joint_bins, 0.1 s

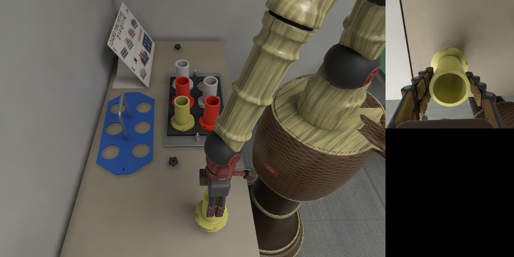R joints 2 8 45 106 0 20 32, 458 -12 168, 0 0 -100, -57 -82 0, 64. Torso joints 414. Base. Camera 700 205 895, -38 -51 -77, -81 59 1

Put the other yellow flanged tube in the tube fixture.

135 119 126 135 128 132 120 107 128 128 128 128
